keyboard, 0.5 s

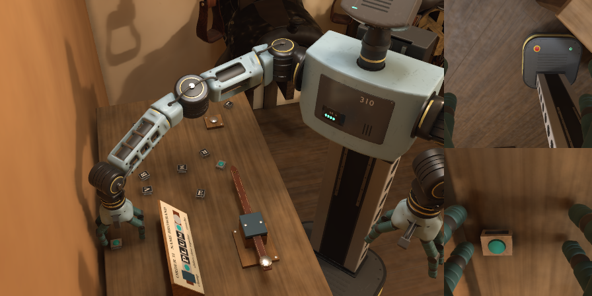R -285 1046 748, 0 100 0, 98 0 20, 83, tips 19 -50 131, 19 50 131, -19 50 132, -19 -50 131. L 354 802 530, 0 100 0, -80 0 60, 112, tips 19 66 131, 19 -66 131, -19 -66 131, -19 66 131. Base. Camera 1071, -1 70 72, 100 1 0

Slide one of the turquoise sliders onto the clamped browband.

R> f3 w1 x8 thumb 0 6 0 index 0 -6 0 middle 0 -5 0 ring 0 7 0
